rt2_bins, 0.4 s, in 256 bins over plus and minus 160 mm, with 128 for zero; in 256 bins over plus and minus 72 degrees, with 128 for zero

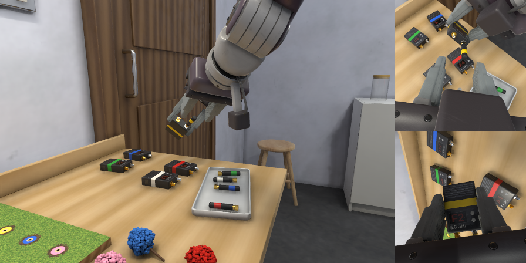R 640 -60 110, 60 26 -76, -71 -28 -65, 44. L 558 23 156, 61 -53 -59, -75 -63 -22, 41. Camera 350 485 228, 40 -89 -22, -91 -41 -1

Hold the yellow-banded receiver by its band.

0 126 129 129 131 129 125 162 131 126 127 128 124 127 145
